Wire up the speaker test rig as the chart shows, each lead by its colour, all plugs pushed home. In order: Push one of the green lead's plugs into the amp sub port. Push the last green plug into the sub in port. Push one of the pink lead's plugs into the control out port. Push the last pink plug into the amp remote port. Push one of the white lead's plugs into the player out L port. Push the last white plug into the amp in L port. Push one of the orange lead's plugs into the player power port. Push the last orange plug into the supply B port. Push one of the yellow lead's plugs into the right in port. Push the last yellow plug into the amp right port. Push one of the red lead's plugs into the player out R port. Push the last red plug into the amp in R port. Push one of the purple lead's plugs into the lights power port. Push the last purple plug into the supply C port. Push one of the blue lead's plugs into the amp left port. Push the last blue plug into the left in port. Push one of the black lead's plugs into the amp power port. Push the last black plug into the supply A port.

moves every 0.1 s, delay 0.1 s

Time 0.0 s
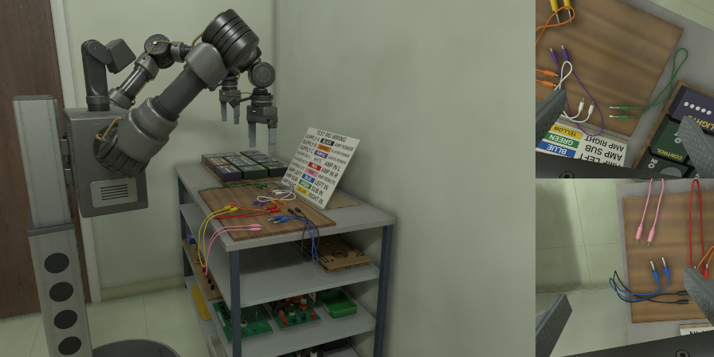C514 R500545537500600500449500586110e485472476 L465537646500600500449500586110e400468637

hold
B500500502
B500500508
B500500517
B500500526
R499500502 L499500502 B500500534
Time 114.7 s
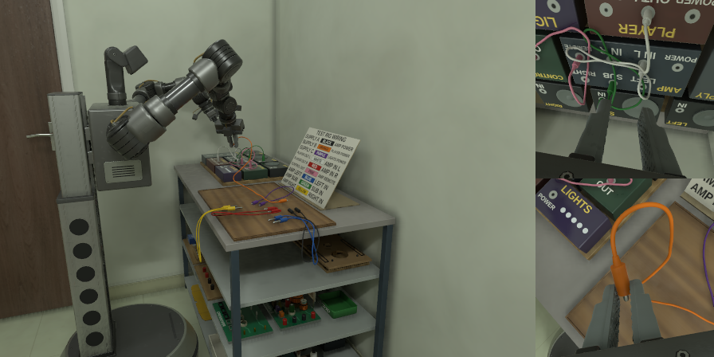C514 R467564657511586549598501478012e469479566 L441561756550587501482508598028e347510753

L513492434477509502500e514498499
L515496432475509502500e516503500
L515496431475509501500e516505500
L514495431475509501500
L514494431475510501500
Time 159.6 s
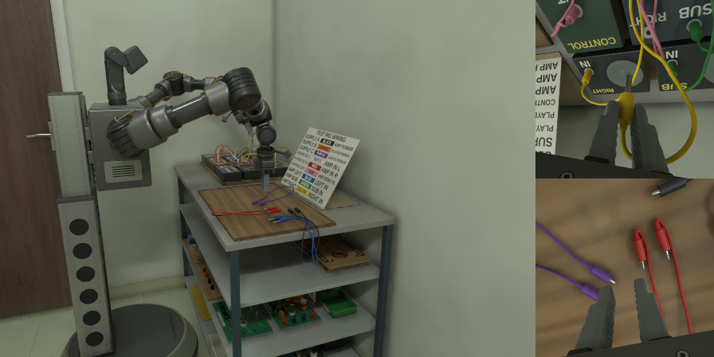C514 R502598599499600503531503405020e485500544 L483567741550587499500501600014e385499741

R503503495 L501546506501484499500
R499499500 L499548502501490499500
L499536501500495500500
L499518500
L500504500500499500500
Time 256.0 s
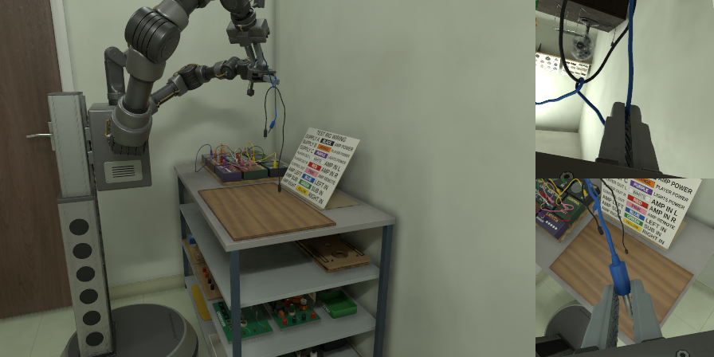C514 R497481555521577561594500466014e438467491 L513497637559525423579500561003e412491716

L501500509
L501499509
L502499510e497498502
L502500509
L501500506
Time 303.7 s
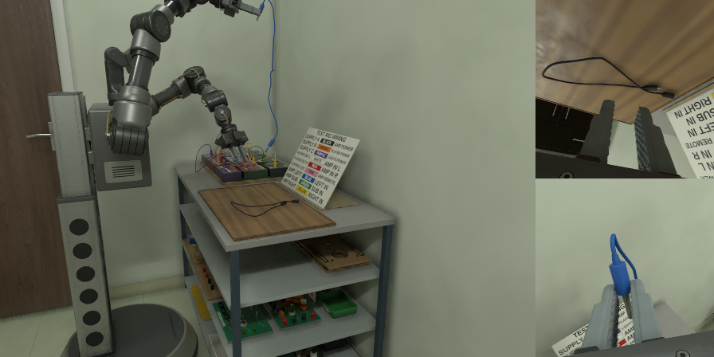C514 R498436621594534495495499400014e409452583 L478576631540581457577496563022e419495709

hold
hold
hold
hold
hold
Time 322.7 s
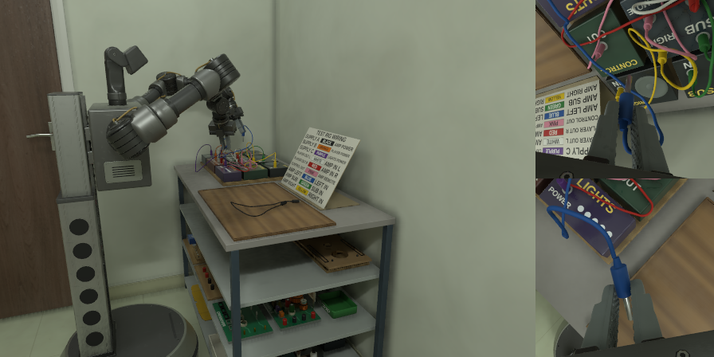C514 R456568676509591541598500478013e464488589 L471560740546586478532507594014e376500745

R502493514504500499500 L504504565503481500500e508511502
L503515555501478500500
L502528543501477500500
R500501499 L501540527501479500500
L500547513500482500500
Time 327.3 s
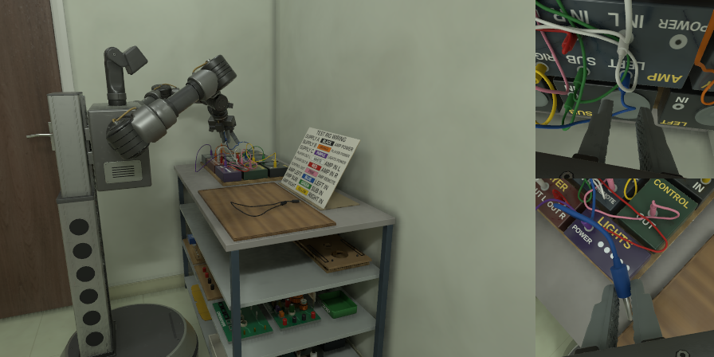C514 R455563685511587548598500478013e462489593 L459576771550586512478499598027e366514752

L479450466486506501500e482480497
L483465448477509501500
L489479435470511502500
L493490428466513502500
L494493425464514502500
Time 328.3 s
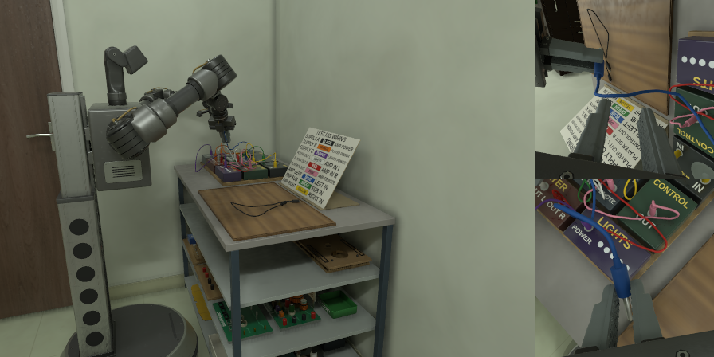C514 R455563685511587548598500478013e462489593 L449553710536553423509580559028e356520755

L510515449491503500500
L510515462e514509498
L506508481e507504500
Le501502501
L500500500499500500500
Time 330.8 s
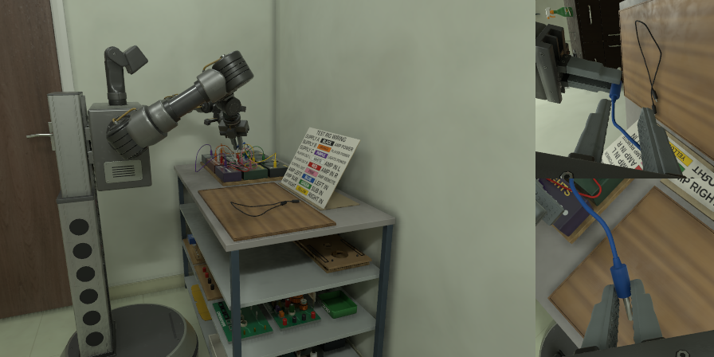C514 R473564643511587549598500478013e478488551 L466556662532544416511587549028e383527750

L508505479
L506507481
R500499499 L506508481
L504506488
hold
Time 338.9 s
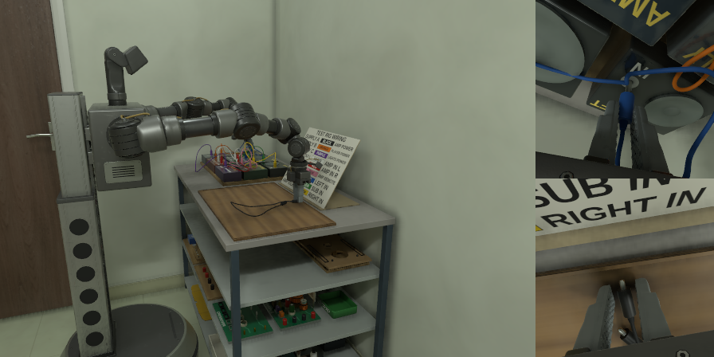C514 R534613618500600500544500410022e483529583 L478593804537586535433499574014e408530736

L499521499
R502501502500500500500 L499520500
R501501502
L500509500
L500503500
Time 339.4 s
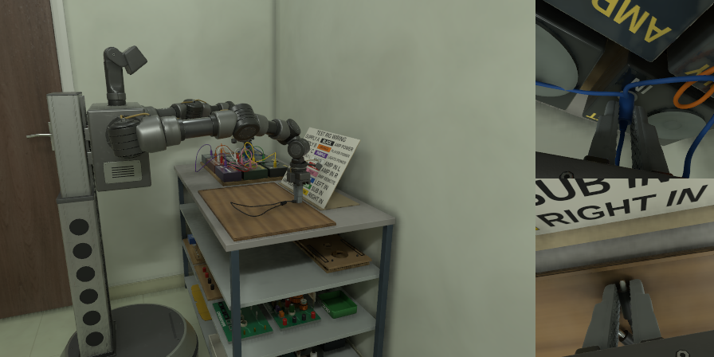C514 R534614618500600500544500410012e483529583 L477597804538586535433500574014e407533737

L500498500
L500497500
L500496499
hold
hold
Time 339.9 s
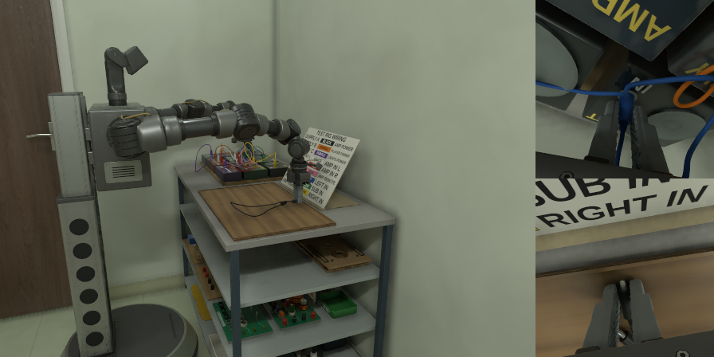C514 R534614619500600500544500410012e483529583 L478597804537587534433500574014e408533736

L500497499500500500510
L500497499500500500509
hold
hold
R500498500 L498499499
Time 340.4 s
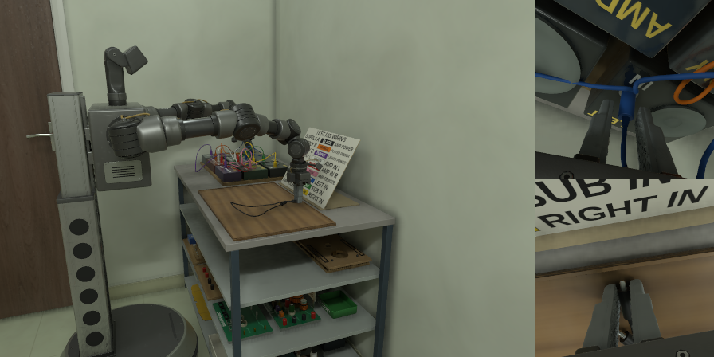C514 R534614619500600500544500410012e483529583 L478596803537586534433500574023e408532736

R499482501500501500500 L492488494
R497464502501503500500 L485473488
R485453508503514501500 L480459484
R470453516506527502500 L478453482500500500504
R461456523509537503500e504464463 L480446480499500500500e469467511
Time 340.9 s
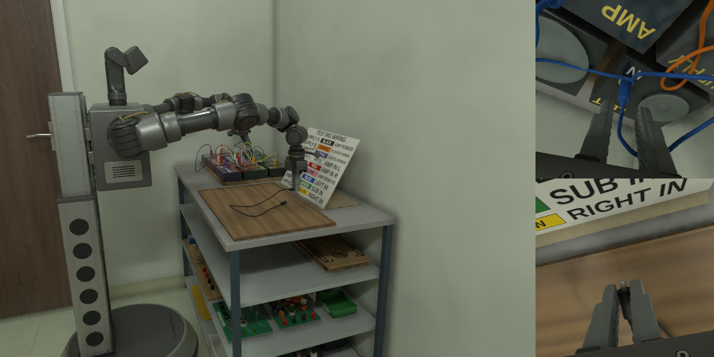C514 R530599622500600503531503405012e483521580 L472585799537586534433499574023e395524744

R458459526510541504500e502465463 L481441477498501500506e474465505
R455459527511543504500e500473468 L483446465494505499500e474467503
R454459528511544504500e498477475 L485458450489509498500e472469502
R452464527511544505500e498483481 L489476438484512497500e471476503
R447471527512544508500e499491486 L494490429481515497500e475489505
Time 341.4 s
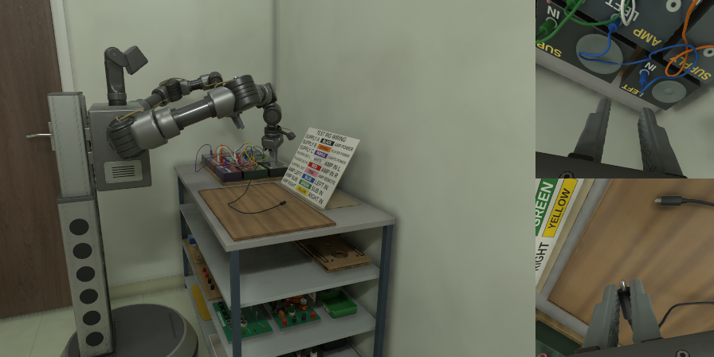C514 R507578634503598521458520412012e484505563 L464559780542588522439509579029e379508747

R443482524513544510500 L496498425479517497500e478504508
R440490522513543513500 L497498424478517496500e483511509
R438495520514542514500 L496497424478517496500e486512508
R439496520514541514500 L495497425479517496500e490517508
R456488529514542516500e493492519 L494496425479517496500
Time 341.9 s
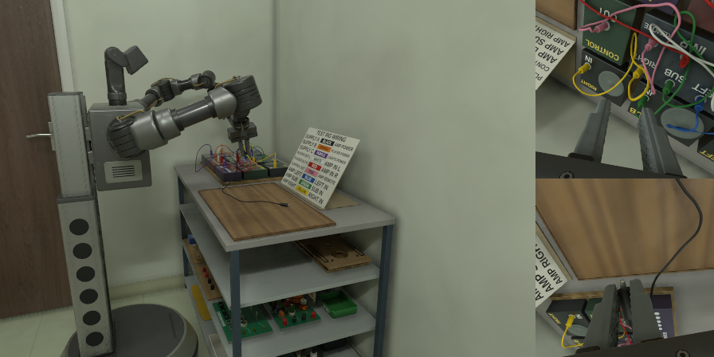C514 R476570645508592539406520473012e485504559 L463557741550584478465542584029e368508750

R478480541515541517500e489486525 L494495426478517496500
R494482534511528513500 L494495426478518496500
R499493515505512506500 L494495427479517495500
L494494425479517495500
L493493425479517496500
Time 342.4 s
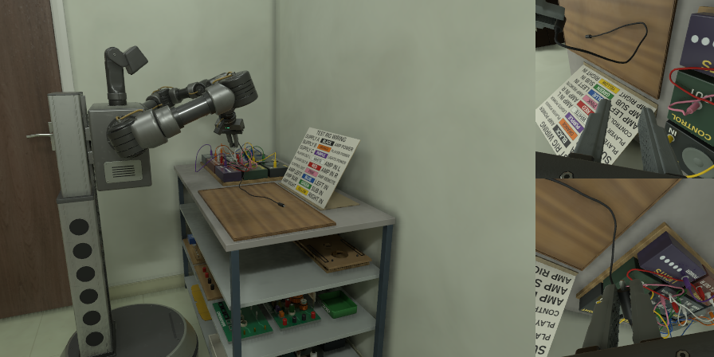C514 R467564658511587549402500522012e482501567 L461554704544564437494572569029e367519753

L495497429481515496500e517524499
L500504435484512497500e523521496
L507512442490508498500
L512518450
L509515466498501500500
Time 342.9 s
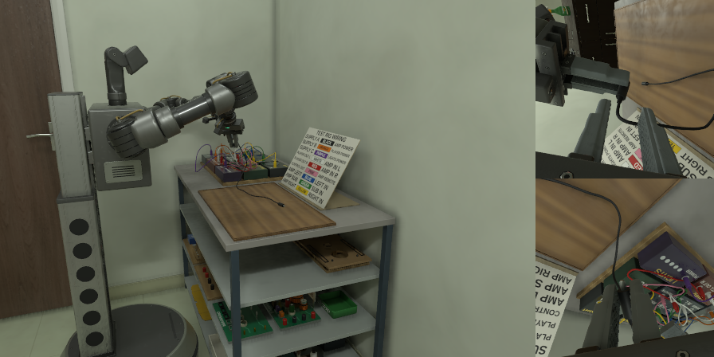C514 R467564658511587549402500522012e482501567 L463556670532544416511586550029e377529752

L504506486
L500501498
hold
hold
hold
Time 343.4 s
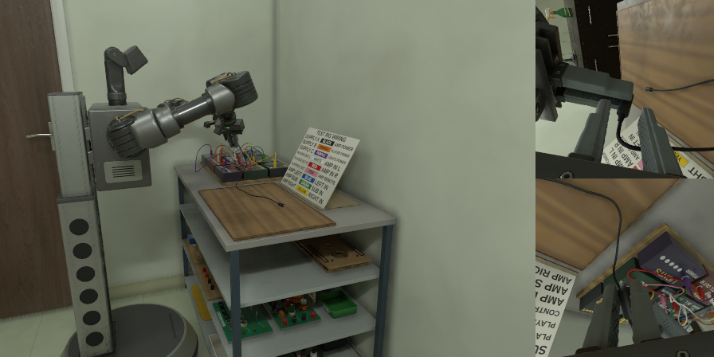C514 R467564658511587549402500522012e482501567 L464558664532543416511587548029e383532751

L501500499
hold
L500500499
hold
hold
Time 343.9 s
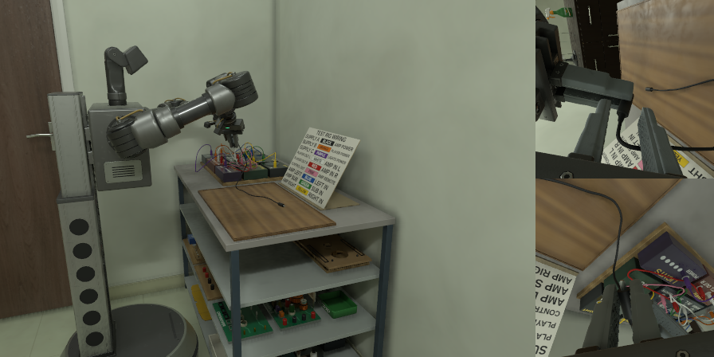C514 R467564658511587549402500522012e482501567 L465559664532543416511587548029e383533750

L500500500
R500499500 L502501498
R500498501498500500500 L507504492
R500497501497500501500 L511506488
L509505491
L505503495
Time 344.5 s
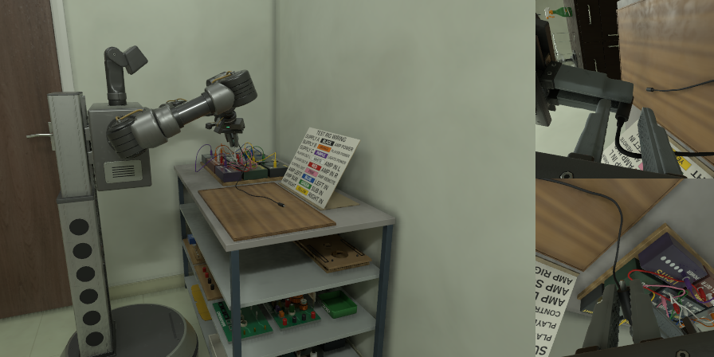C514 R467563658511588547402500522012e481500568 L467560661532543416511587548029e387533749

R499499500
L500500499
L500500499501499500490
hold
L500500499500500500500
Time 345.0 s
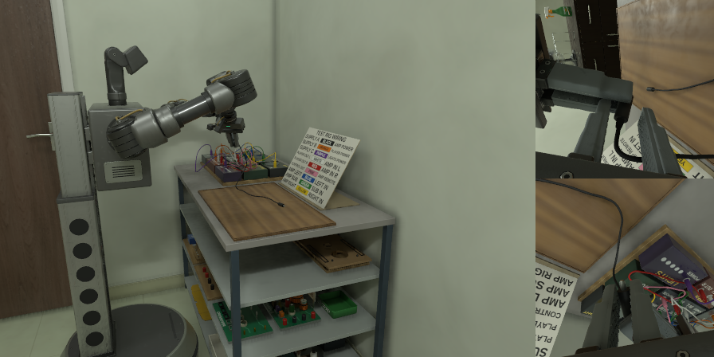C514 R467563658511588546402500522012e481500569 L468561660532543416511587549029e388534748

L500501499
hold
hold
L500501499500500500481
hold
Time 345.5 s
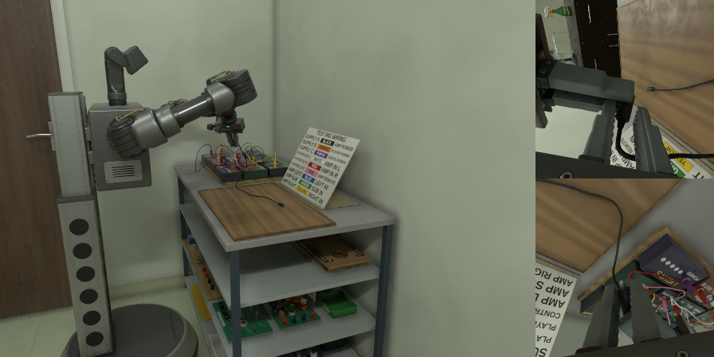C514 R467563658510588546402500522012e481500569 L469560660532543416511587548019e388534748

hold
hold
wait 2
R499499500501500499516
hold
hold
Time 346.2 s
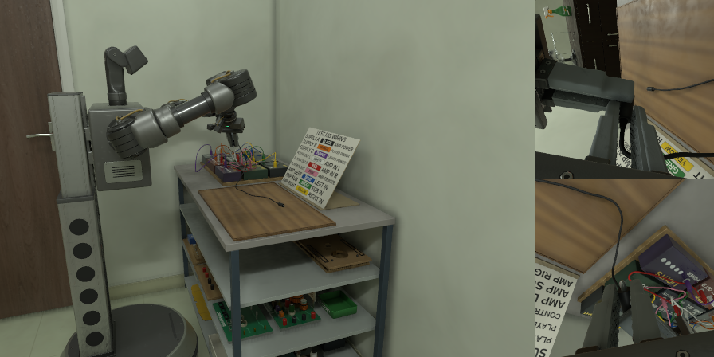C514 R467563658511588546403500522012e481500569 L469560660532543416511587549013e388534748

R500499500
hold
hold
R500495497 L501497505
R498483490 L504490516
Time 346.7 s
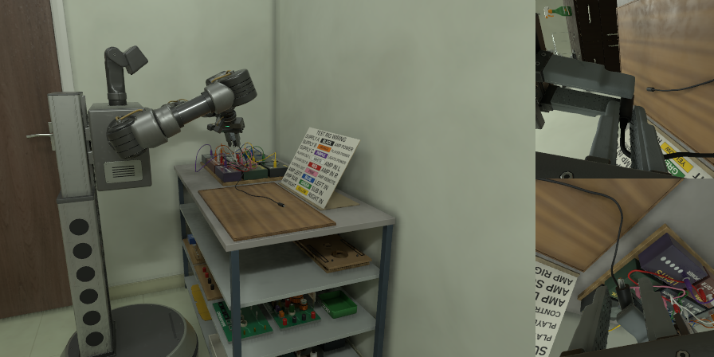C514 R467563658511588546402501522028e481500569 L469561660532543416511587548012e388534748

R503482480498496500500 L505486521
R517503470493489499500 L503491514
R532524464490483499497
R539535462489481499500
R540536462488481498500e508513481
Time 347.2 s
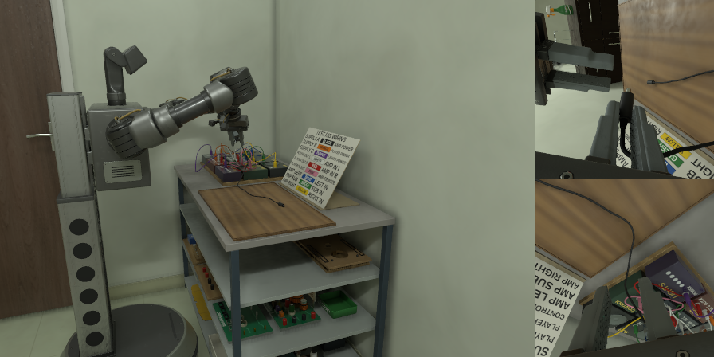C514 R474563647506591540400503508028e483500559 L470557667532543416511587548012e386532749

R537535463488481497500e505509486 L499499500
R537535462488481497500
R537535462488481498500
R539535462488481498500e502505499
R540535462489481497497e501504503
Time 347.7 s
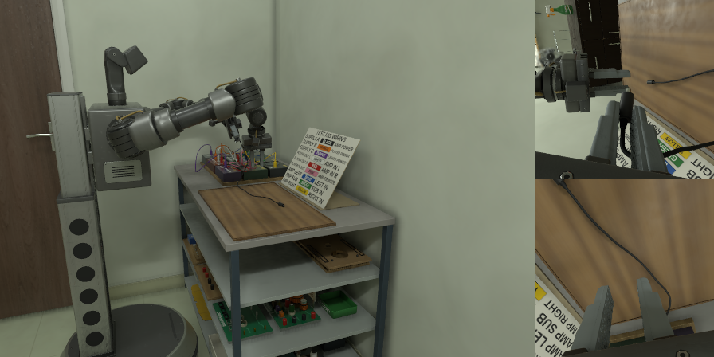C514 R495581628499598522404505473025e487507552 L470557667532543416511587548012e386532749

R539534463489480497500e502508507
R539535462488480497500e502511511
R534529468490484497500
R519516482494491498500
R505504495
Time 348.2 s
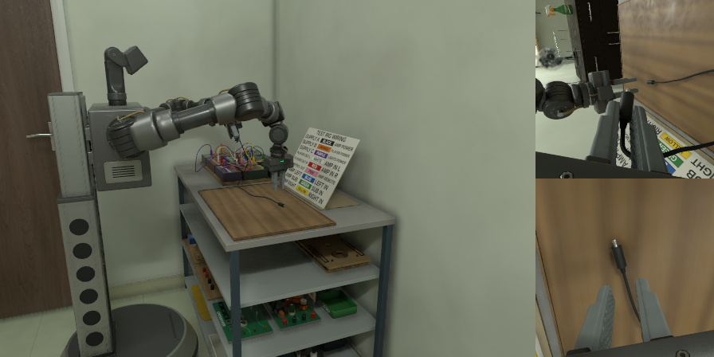C514 R515599609499600502419500442022e488511556 L470557667532543416511587548012e386532749

hold
hold
hold
hold
R500500501
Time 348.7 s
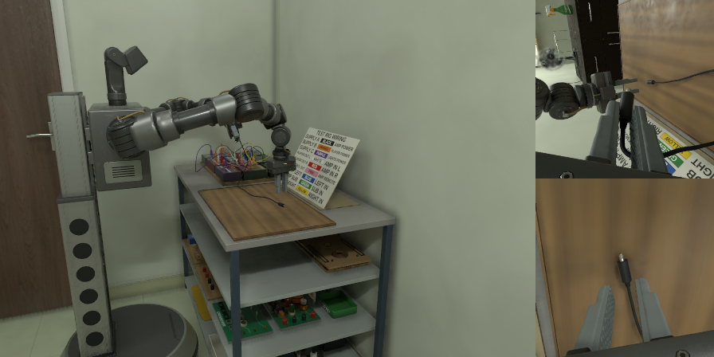C514 R517600608500600500420500440022e488512556 L470557667532543416511587548012e386532749

L499500500
R500500501
hold
hold
R503512495500502500500 L500500500
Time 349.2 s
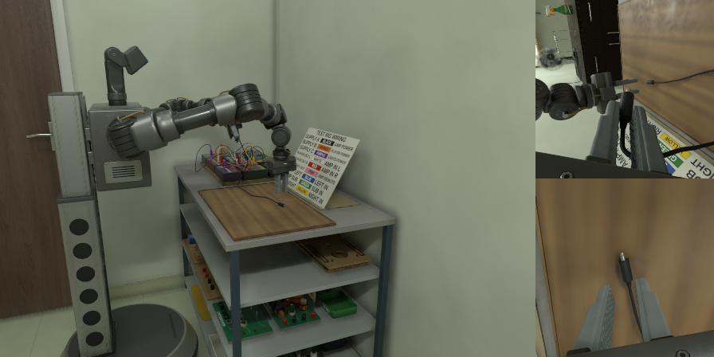C514 R517600608500600500420500440022e488512557 L470557667532543416511587548012e386532749

R505524491500504500500
R505528491
R503523495500502500500
R501518498
R499514499
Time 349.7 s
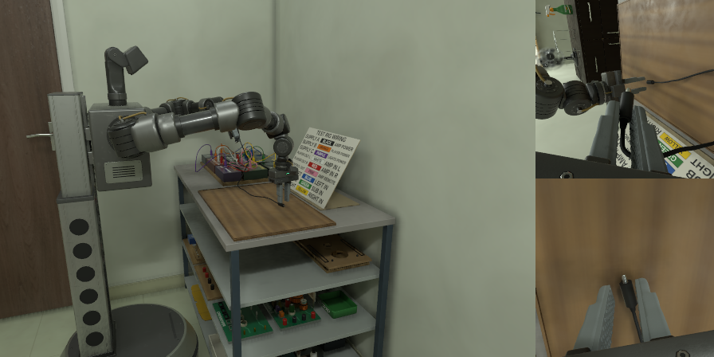C514 R519610605500600500418500443022e490518556 L470557667532543416511587548012e386532749

R500507500
hold
hold
R499500500501500500497
hold
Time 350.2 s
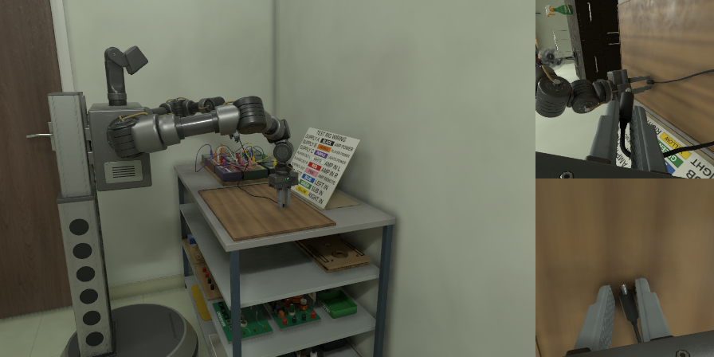C514 R519614605500600500418500443022e490521556 L470557667532543416511587548012e386532749

R500500499500500500500
hold
R500500500500500500481
hold
hold
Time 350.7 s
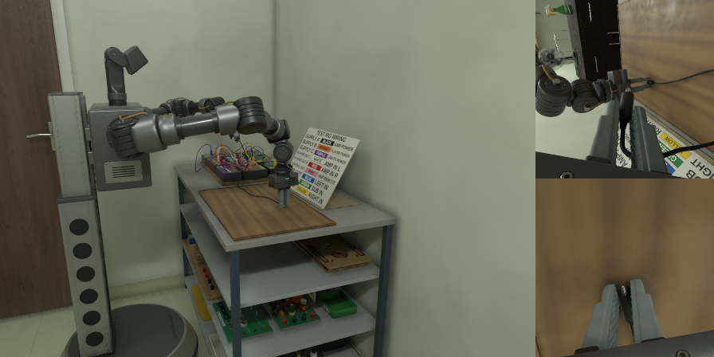C514 R519614605500600500418500443013e490521555 L470557667532543416511587548012e386532749

hold
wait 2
R499478502 L496503528511501496500e488480504
R496458506501502500500 L492506557522503492500
R485450520504506500500 L489505572526504490500
R473456534506510500500e493476502 L488507571527504491500
